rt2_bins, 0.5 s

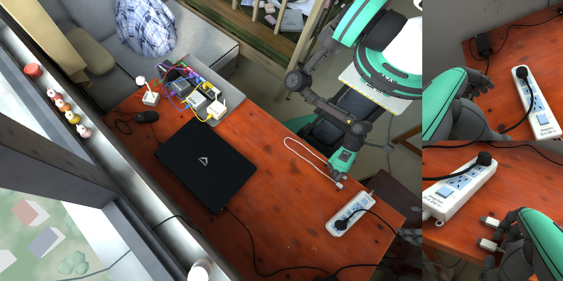R 394 139 -4, -2 37 -93, 100 1 -2, 15, tips 18 25 106, 17 68 107, 6 43 74, -10 40 66, -21 39 59. L 456 333 143, 2 -37 -93, -100 -1 -1, 80, tips 15 1 124, 21 -94 125, 4 -95 125, -13 -95 122, -28 -95 106. Base. Camera 920 -56 878, -26 -31 -91, -72 70 -3

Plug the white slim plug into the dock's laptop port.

0 127 128 129 127 131 130 241 128 130 128 129 123 128 128 128 128 128 128 128 128 128 128 128 128 128 128 128 128 41 128 128 128 128 128 128 128 128 128 128 128 128 128 128 128 128 128 128
